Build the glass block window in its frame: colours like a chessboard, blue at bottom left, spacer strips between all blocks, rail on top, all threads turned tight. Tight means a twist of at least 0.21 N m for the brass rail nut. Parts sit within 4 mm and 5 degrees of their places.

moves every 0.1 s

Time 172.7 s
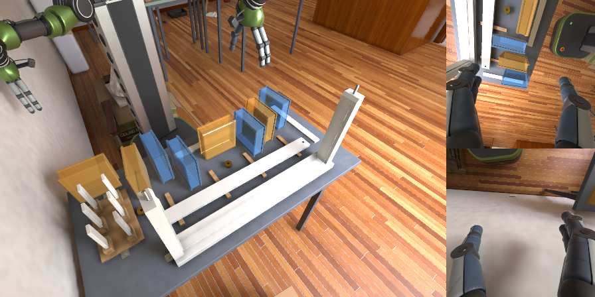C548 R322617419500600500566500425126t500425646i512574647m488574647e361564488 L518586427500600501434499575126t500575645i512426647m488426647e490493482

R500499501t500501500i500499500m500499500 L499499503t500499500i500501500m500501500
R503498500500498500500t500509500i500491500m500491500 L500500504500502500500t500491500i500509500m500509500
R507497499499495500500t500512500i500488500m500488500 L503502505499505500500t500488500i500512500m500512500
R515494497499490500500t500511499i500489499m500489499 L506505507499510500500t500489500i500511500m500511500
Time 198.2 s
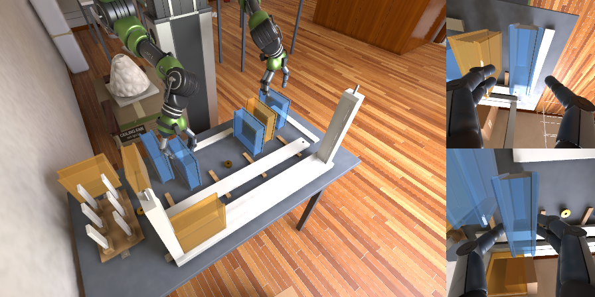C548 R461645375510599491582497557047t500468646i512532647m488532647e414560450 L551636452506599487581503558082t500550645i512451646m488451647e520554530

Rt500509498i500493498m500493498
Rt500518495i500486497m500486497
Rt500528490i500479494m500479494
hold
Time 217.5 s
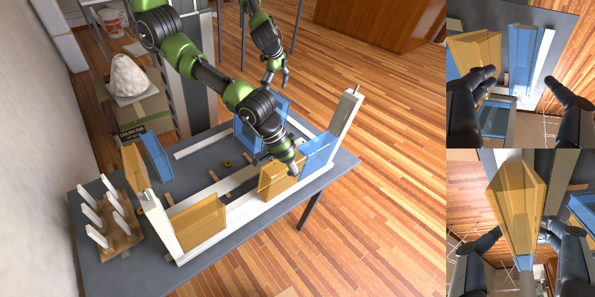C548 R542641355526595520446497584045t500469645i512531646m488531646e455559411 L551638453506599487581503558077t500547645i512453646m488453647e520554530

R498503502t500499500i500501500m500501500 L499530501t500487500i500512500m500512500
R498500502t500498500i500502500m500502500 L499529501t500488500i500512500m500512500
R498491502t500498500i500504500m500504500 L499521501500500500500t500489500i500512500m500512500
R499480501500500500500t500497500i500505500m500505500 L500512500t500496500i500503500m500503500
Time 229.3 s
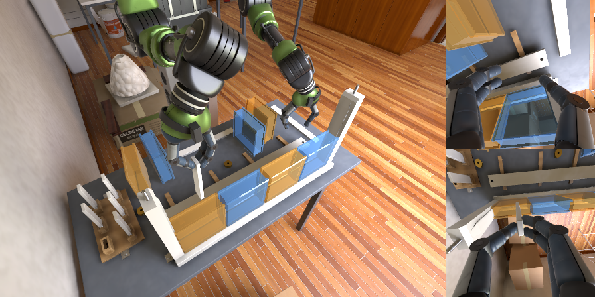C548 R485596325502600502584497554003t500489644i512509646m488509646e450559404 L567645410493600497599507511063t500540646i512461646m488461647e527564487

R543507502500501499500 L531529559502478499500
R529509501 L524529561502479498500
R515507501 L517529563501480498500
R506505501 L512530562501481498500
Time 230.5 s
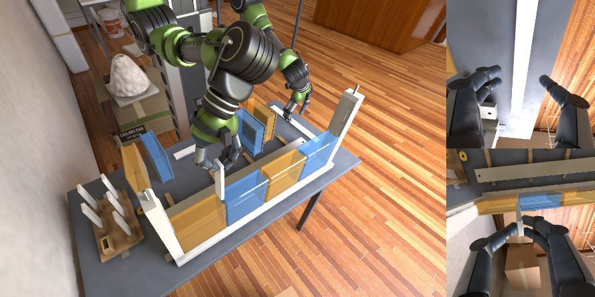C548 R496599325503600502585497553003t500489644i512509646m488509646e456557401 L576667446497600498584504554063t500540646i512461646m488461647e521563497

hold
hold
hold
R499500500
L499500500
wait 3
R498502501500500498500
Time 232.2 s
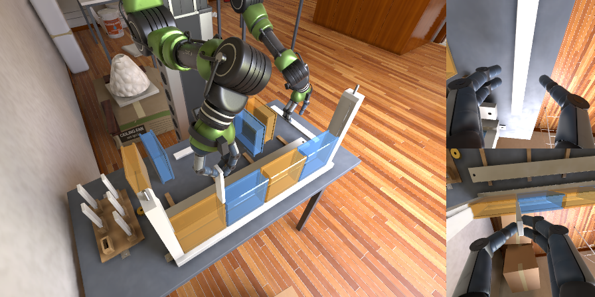C548 R495605325506600503585493553003t500489645i512509646m488509646e454557402 L576667446497600498584504553063t500540646i512461646m488461647e521563497

hold
hold
hold
R500509501
R500520501
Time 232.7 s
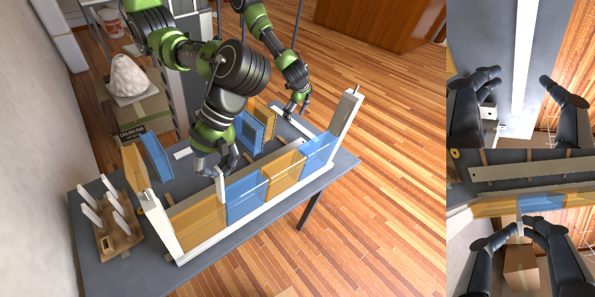C548 R495606325506600503585493553003t500489645i512509646m488509646e454557402 L576667446497600498584504553063t500540646i512461646m488461647e521563497

R500536501
R500547501
R499554501
R499554501
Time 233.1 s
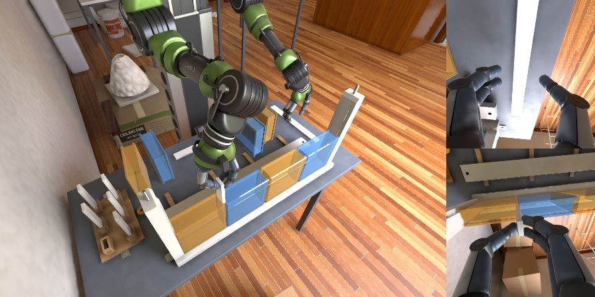C548 R495620325506600503585493553003t500489645i512509646m488509646e454557402 L576667446497600498584504553063t500540646i512461646m488461647e521563497

R499545501
R499534501
R499520501
hold
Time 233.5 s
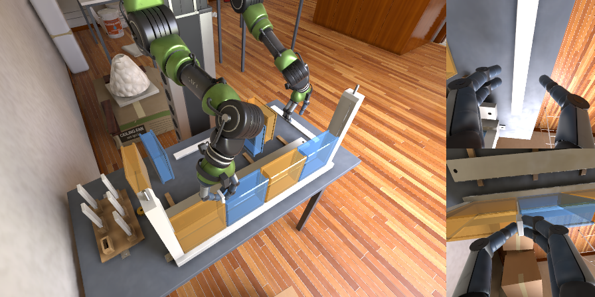C548 R495632325506600503585493553003t500489644i512509646m488509646e455557400 L576667446497600498584504553063t500540646i512461646m488461647e521563497

hold
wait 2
R499498501t500513494i500488494m500488494
R499497501t500499500i500499500m500499500
R499496501t500499500i500501500m500501500
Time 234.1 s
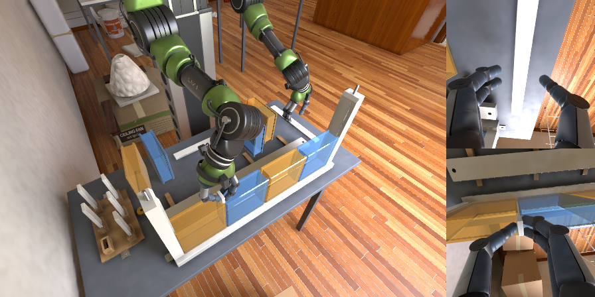C548 R495633326506600503585493553005t500488645i512510647m488510647e455557400 L576667446497600498584504553063t500540646i512461646m488461647e521563497

R499495500t500498500i500502500m500502500
R499490500t500497500i500503500m500503500
R497485501t500492500i500509500m500509500
R486481503498500499500t500489500i500513499m500513499
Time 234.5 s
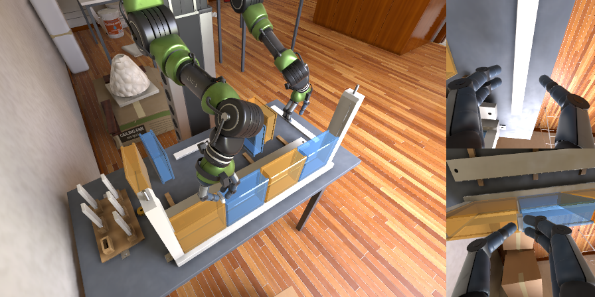C548 R495630325506600503585493553014t500483645i512514647m488514647e455557401 L576667446497600498584504553063t500540646i512461646m488461647e521563497

R471479505497501499500i500510500m500510500
R453484508496501498500i500506500m500506500
R440489508495501498500
R432496508495501498500 L499499501
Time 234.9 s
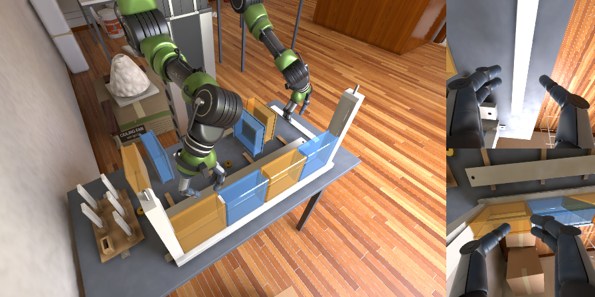C548 R483625326508600499585493553033t500475645i512524647m488524647e446561409 L576667446497600498584504553063t500540646i512461646m488461647e521563497

R429499507495501498500t500500501
R428502505495501498500
R429503503495500499500
R429504501495500499500
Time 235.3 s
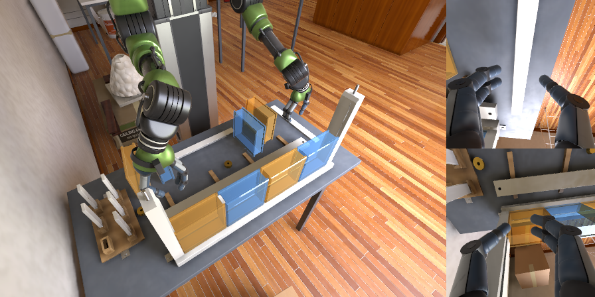C548 R460625327511599494585493552033t500474646i512524647m488524647e437563420 L576667446497600498584504553063t500540646i512461646m488461647e521563497

R428504501496500499500
R428504500496500499500
R428505501496500499500
R429505500495500499500
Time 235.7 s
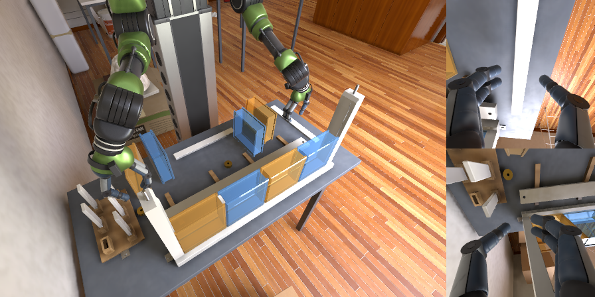C548 R436627326514599490585494553033t500474646i512524647m488525647e434564426 L576667446497600498584504553063t500540646i512461646m488461647e521563497

R429506500495500499500
R429507500495500499500
R431509500495500499500
R438511501495500500500
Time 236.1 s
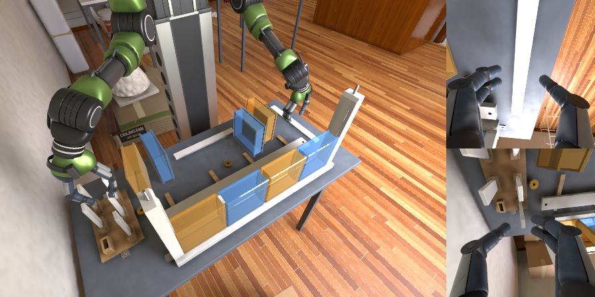C548 R414629325516598485585495553033t500474646i512524647m488525647e433564427 L576667446497600498584504553063t500540646i512461646m488461647e521563496

R448514501495500500500
R462514501496499500500
R475512501497500500500
R487509501498500500500
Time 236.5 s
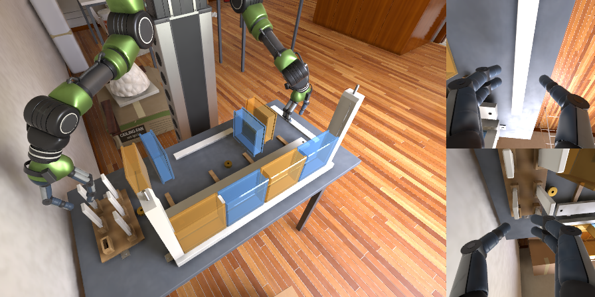C548 R399634324517597481584496554033t500474646i512524647m488525647e432564425 L576667446497600498584504553063t500540646i512461646m488461647e521563496

hold
R498502501
hold
hold
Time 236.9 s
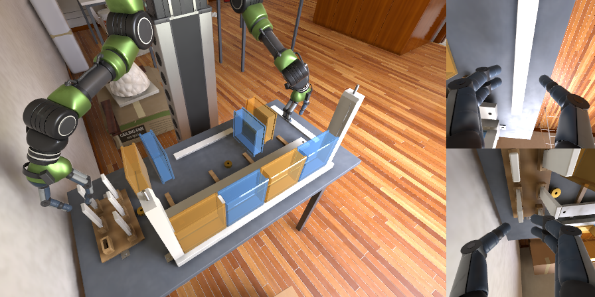C548 R398635324517596480584497554033t500474646i512524647m488525647e432564425 L576667446497600498584504553063t500540646i512461646m488461647e521563496

hold
R500508502t500506500i500495500m500495500
R500517502
R500522502t500506500i500495500m500495500
R500521502t500506500i500495500m500495500
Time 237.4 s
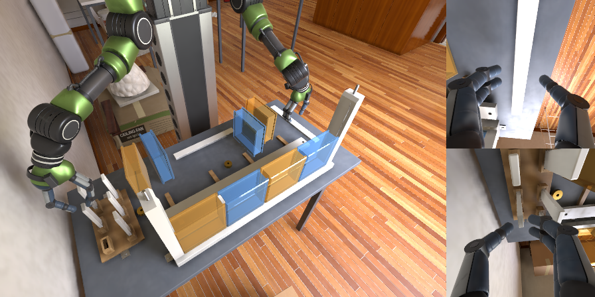C548 R398640324517596480584497554023t500480646i512520647m488520647e431564424 L576667446497600498584504553063t500540646i512461646m488461647e521563496

R500515501t500506500i500495500m500495500
R500509501t500506500i500495500m500495500
Rt500506500i500495500m500495500
Rt500506500i500495500m500495500
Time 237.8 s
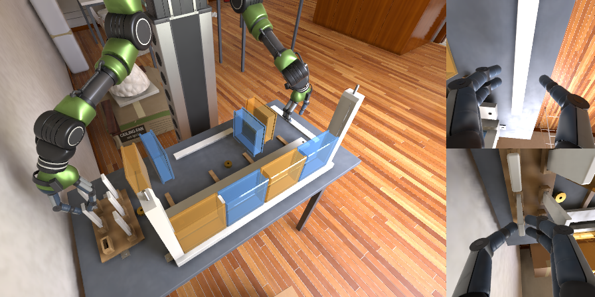C548 R398644324517596480584497554010t500487646i512514647m488514647e431564423 L576667446497600498584504553063t500540646i512461646m488461647e521563496

Rt500506500i500495500m500495500
Rt500506497i500496498m500496498
Rt500516491i500488494m500488494
Rt500525484i500480490m500480490
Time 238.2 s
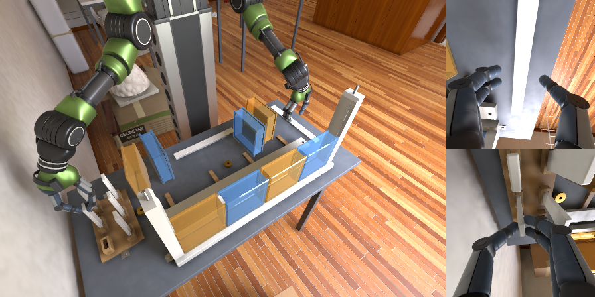C548 R398644324517596480584497554005t500491645i512512646m488512646e431564423 L576667446497600498584504553063t500540646i512461646m488461647e521563496

Rt500527483i500477489m500478489
Rm500478489
R500494501
R500484501
R501471501
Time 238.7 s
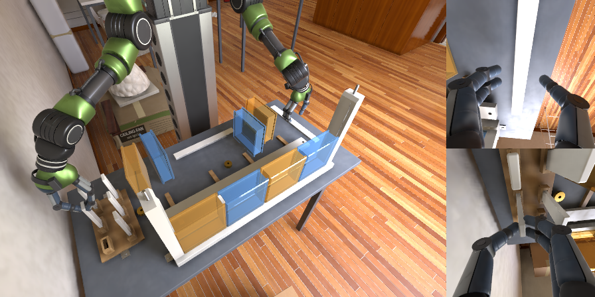C548 R398641324517596480584497554004t500492644i512512646m488512646e431564423 L576667446497600498584504553063t500540646i512461646m488461647e521563496

R503458501
R509447499499500501500
R517439497498500502500
R526436496498500502500
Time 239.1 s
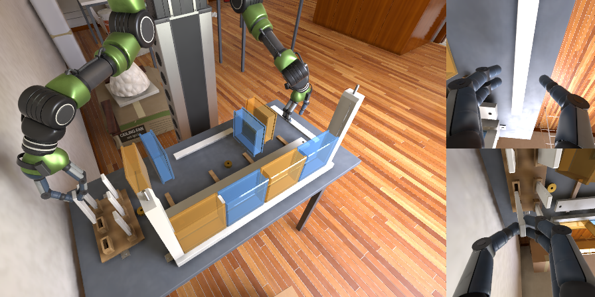C548 R401625323515596478584499554003t500492644i512512646m488512646e433564427 L576667446497600498584504553063t500540646i512461646m488461647e521563496

R534435496498500502500t500525485i500477489
R542440497498500502500
R550449500
R558461504
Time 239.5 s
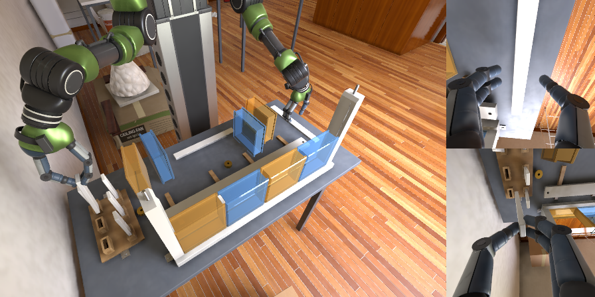C548 R415606323513596476584502553004t500492644i512512646m488512646e433564430 L576667446497600498584504553063t500540646i512461646m488461647e521563496

R564472507500500499500
R569481510501500498500
R571488512
R572491514502500498500
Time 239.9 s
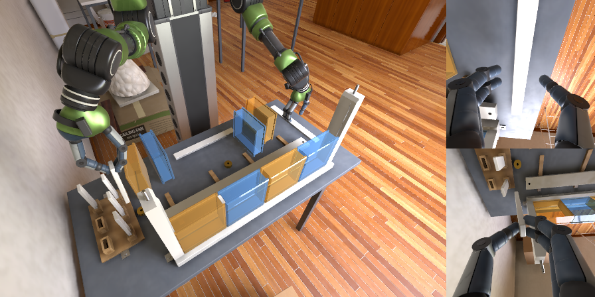C548 R438600326514596477585501553004t500492644i512512646m488512646e433564432 L576667446497600498584504553063t500540646i512461646m488461647e521563496

R572493514
R573494514
R573495514501499498500
R573495515
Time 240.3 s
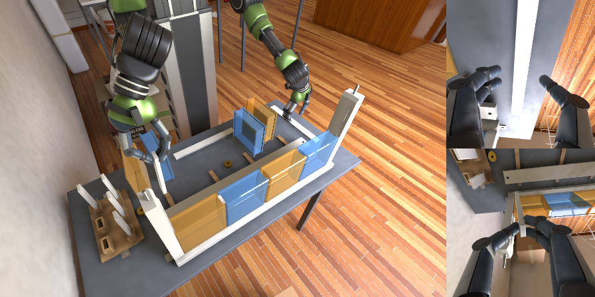C548 R461598331515596478584499553004t500492644i512512646m488512646e433564430 L576667446497600498584504553063t500540646i512461646m488461647e521563496

R572494515
R572494515
R572494515501500499500
R573495515
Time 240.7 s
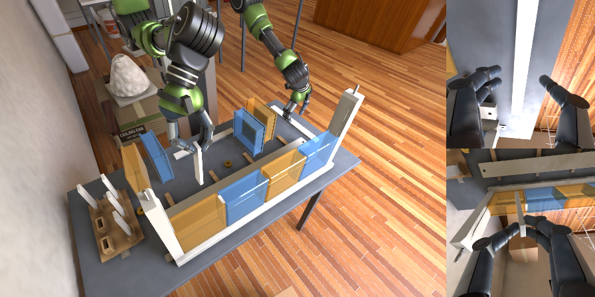C548 R485596337515596479584499554004t500492644i512512646m488512646e437564424 L576667446497600498584504553063t500540646i512461646m488461647e521563497

R573495515
R573496515501499498500
R572497515t500524486i500477488m500477489
R567500515
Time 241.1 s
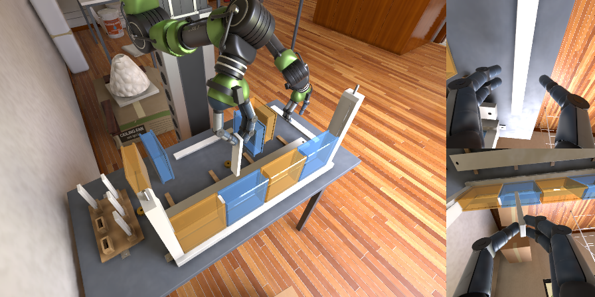C548 R509595342516596479584497554003t500492644i512512646m488512646e448562417 L576667446497600498584504553063t500540646i512461646m488461647e521563497

R560504513
R548507511
R534509508
R520508506
